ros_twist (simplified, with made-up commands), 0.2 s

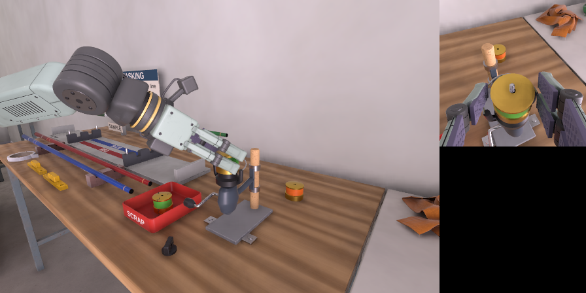R 708 -145 168, 70 -43 -57, -52 -86 0, 56. Camera 345 -373 309, 80 53 -28, 54 -84 -3

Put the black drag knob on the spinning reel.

twist: {linear: {x: 0.000, y: 0.000, z: 0.063}, angular: {x: 0.00, y: 0.00, z: 0.00}}
gripper: {position: 0.056}
